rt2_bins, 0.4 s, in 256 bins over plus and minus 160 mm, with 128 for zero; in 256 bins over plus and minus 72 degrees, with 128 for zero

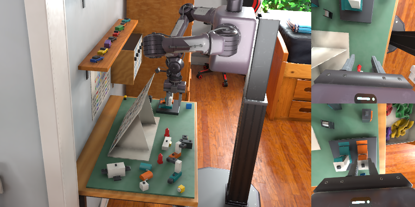R 345 -178 79, 0 0 -100, 5 -100 0, 27. L 296 49 140, 0 0 -100, -100 -5 0, 51. Base. Camera 94 1689 954, 16 -88 -45, -98 -20 4

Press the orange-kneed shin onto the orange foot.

0 128 128 127 128 128 128 204 128 128 128 128 128 128 137 128 128 128
